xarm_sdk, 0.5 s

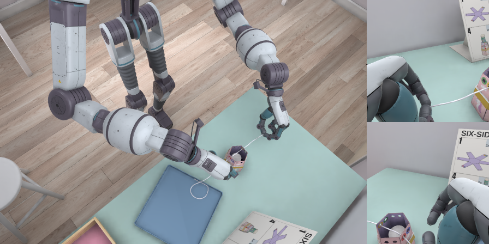R 709 -104 915, -3 50 -87, 99 15 6, 4, tips 24 40 133, 27 76 135, 9 54 93. L 700 136 857, 10 -47 -88, -99 -4 -10, 0, tips 24 -49 134, 28 -64 135, 9 -56 78. Base. Camera 880 -490 1932, -34 32 -88, 60 80 6
right.set_servo_cartesian([708.7, -104.1, 915.3, 176.4, -29.6, 100.4])
right.set_gripper_position(31)
right.move_thumb(24.4, 40.2, 133.3)
right.move_index(26.7, 75.9, 135.2)
right.move_middle(8.8, 54.0, 92.8)
left.set_servo_cartesian([699.8, 136.1, 856.5, -173.7, -27.9, -90.8])
left.set_gripper_position(0)
left.move_thumb(24.2, -49.3, 133.6)
left.move_index(27.9, -63.9, 135.5)
left.move_middle(8.8, -56.2, 78.2)
base.move(0.0, 0.0, 0.0)

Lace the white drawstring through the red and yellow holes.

right.set_servo_cartesian([708.8, -103.2, 914.5, 176.4, -29.5, 100.4])
right.set_gripper_position(34)
right.move_thumb(24.5, 40.3, 133.3)
right.move_index(26.8, 76.2, 135.2)
right.move_middle(8.8, 54.0, 92.9)
left.set_servo_cartesian([706.5, 223.5, 842.5, -171.1, -21.1, -95.1])
left.move_thumb(25.2, -58.9, 128.4)
left.move_index(29.8, -54.0, 129.5)
base.move(-0.1, 0.0, 0.0)
